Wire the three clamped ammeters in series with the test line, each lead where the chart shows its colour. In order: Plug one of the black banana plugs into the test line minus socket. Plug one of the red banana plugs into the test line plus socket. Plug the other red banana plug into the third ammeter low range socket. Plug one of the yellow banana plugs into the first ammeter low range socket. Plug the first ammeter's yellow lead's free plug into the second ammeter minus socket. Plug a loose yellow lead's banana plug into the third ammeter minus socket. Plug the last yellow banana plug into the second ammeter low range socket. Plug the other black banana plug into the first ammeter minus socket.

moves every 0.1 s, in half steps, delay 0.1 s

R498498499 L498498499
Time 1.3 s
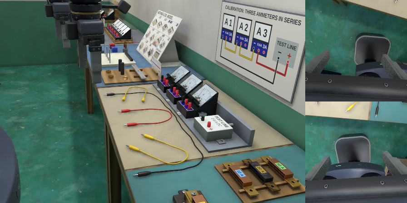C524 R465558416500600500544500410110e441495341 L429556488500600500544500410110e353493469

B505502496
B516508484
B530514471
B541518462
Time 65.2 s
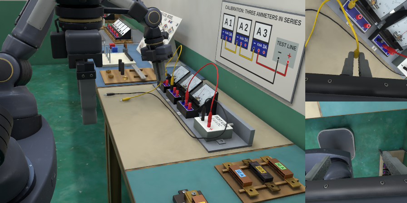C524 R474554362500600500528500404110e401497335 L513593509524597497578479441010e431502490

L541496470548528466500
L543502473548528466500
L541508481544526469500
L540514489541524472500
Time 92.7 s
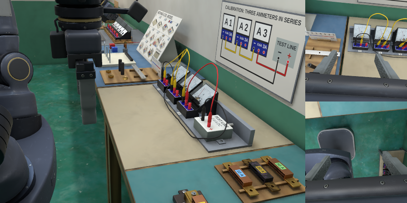C524 R474554362500600500528500404110e401497335 L477553550571566522529501404080e381492486

done
